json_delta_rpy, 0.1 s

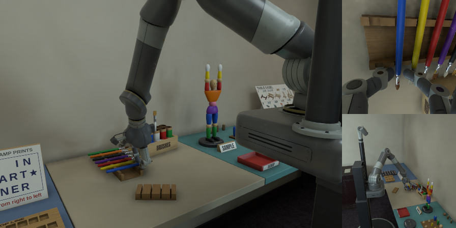R 528 290 36, 30 -15 -94, 95 9 29, 17, tips 0 -21 175, 30 123 159, 0 19 178, -30 122 159. Base. Camera -312 593 403, 87 -45 -20, -46 -89 0

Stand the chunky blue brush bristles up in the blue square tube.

{}
